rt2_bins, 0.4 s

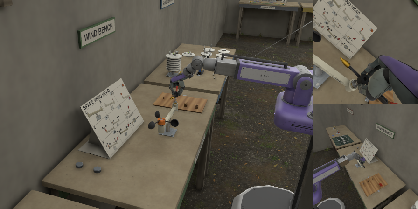R 715 143 191, 1 0 -100, 100 6 1, 19, tips 15 27 122, 24 62 123, 6 59 123, -8 28 65, -17 31 56. Base. Camera 206 1755 938, 33 -84 -44, -93 -37 2

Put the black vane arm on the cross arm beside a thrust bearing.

0 129 128 123 123 128 142 243 127 128 128 128 128 128 128 128 128 128 128 128 128 128 128 128 128 128
